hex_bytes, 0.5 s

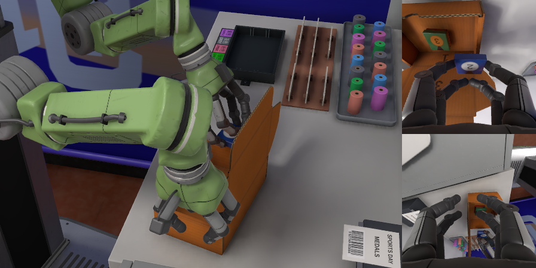R -7 632 566, 10 97 24, -89 -2 45, 29, tips 18 -23 147, 18 22 147, -18 23 147, -18 -23 147. L 62 679 839, 46 85 -25, 49 -1 87, 49, tips 18 34 147, 18 -31 147, -18 -8 141, -18 8 141. Base. Camera 805, 0 63 77, 100 1 0

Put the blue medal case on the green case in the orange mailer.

80A7FD801800800800C478008008008008008008008008008008008008D9432A1381D7F3817B9E8007B97DC8008657C18008677D08007927D0800800800
